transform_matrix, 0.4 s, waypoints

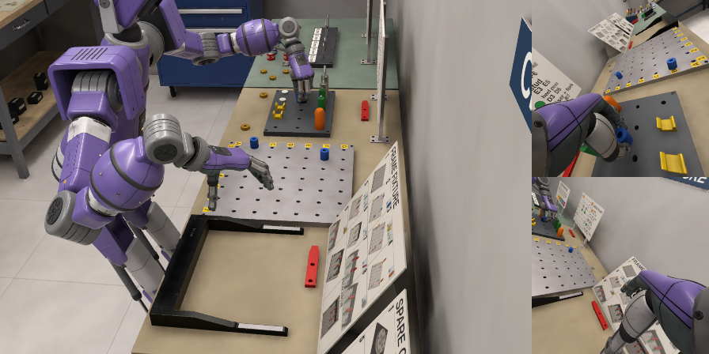R 388 -383 243, 14 10 -98, 81 56 17, 96, tips 15 -12 123, 21 106 124, 4 106 125, -13 107 122. L 428 434 63, 0 0 -100, -51 86 0, 19, tips 15 -28 124, 24 -62 126, 6 -62 125, -10 -42 58. Base. Camera 626 -1335 924, -15 82 -55, 99 15 -6
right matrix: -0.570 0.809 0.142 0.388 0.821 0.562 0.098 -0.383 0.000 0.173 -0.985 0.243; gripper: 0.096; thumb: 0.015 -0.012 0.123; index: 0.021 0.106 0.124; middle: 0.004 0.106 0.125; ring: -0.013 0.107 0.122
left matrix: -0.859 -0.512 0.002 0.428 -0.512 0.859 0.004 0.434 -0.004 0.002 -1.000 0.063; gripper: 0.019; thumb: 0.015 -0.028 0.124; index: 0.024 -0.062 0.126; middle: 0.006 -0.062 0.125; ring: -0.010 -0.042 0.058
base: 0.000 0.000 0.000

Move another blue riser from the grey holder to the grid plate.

right matrix: -0.570 0.809 0.142 0.388 0.821 0.562 0.099 -0.383 0.000 0.173 -0.985 0.243
left matrix: -0.836 -0.549 -0.003 0.424 -0.549 0.836 -0.001 0.336 0.003 0.001 -1.000 0.063; gripper: 0.004; thumb: 0.017 -0.042 0.120; index: 0.023 -0.055 0.123; middle: 0.006 -0.056 0.123; ring: -0.010 -0.042 0.056
